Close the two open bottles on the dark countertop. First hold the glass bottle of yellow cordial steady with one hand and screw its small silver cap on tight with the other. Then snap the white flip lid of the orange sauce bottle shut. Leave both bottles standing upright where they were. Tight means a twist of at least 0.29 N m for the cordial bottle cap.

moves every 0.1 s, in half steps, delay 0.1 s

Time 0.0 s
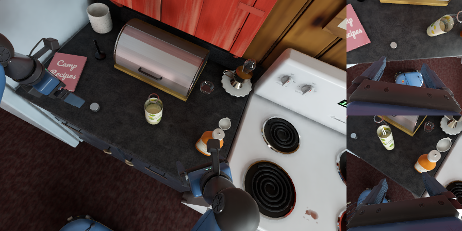C565 R531632276493585552595491529094e495617186 L433631325524596515578491438094e392608248

hold
R498500504503494494500 L500500500504508502500
R493500511506484485500 L500500502508522505464
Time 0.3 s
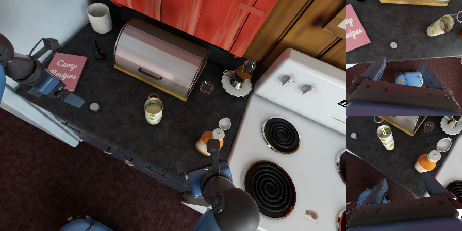C565 R531632276493585552595490529094e495617186 L433631325524596515577491437094e392608248

R484498522509468471500 L498498502513542507500
R474498534513450455500 L497498506521562512500
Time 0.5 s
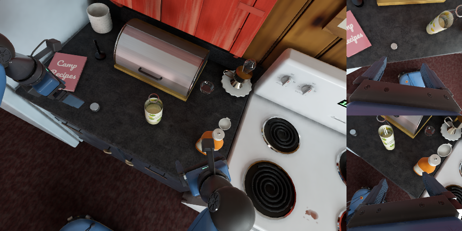C565 R530632278495584554591482537094e494617186 L433631325523596516570495429084e392608248

R468496541514440445500 L497500508524576517500
R466494541514438439500 L497500506526582519500
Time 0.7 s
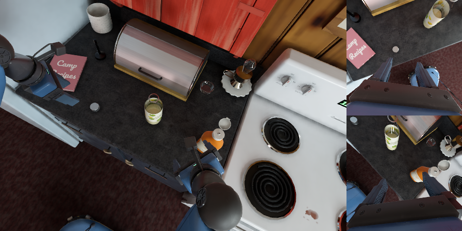C565 R527632282499582557576463553094e492618186 L432630326523596519549506413058e392608248

R464492540515438435500 L497498506526582519500
R462490538513438435500 L497498506526582521500
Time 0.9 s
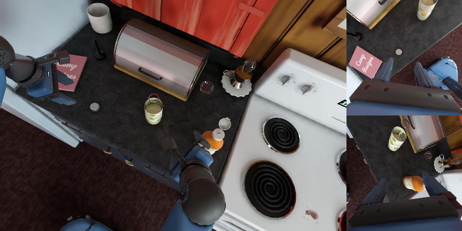C565 R523631287504578562551445566094e488619186 L432631327522595521518517403058e392609247

R462486534511440435500 L497496508528582523500
R460486532511442433500 L497498508528584525500
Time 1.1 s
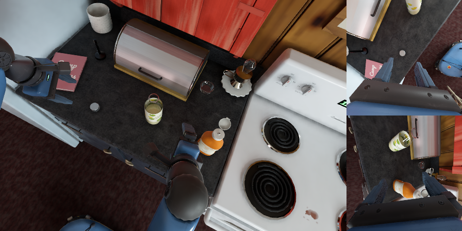C565 R519630291508574567519433572094e485620186 L432630327521595524486527405058e392609247

R456484532511442431500 L497498506526584525500
R454480531509444429500 L497498506523582527500
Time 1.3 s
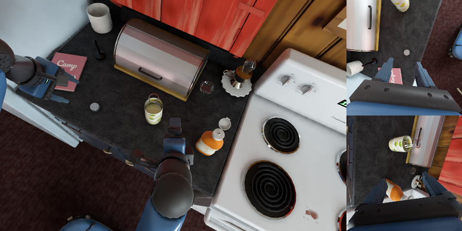C565 R514628295511568572485429569094e482621185 L432630328520594527454534418058e392610246

R453480527508448426500 L495498508525582529500
R453478525508450424500 L497496508525582529500
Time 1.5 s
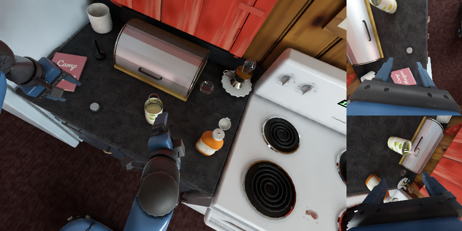C565 R509626298514562577452436560094e479622184 L431630329520594529428534440058e392610246

R451476523508452424500 L497496506523580531500
R448474521508452422500 L497496506523580531500
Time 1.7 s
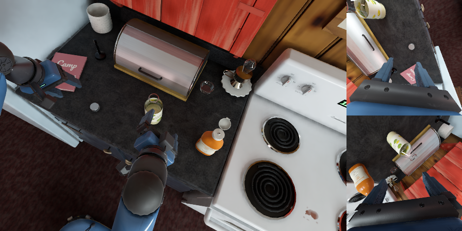C565 R504624301516556582425453547094e477623183 L431630330519593532410529468058e392611245

R452476517507458430500 L497496506523578531500
R461478512506468442500 L497496506523576531500
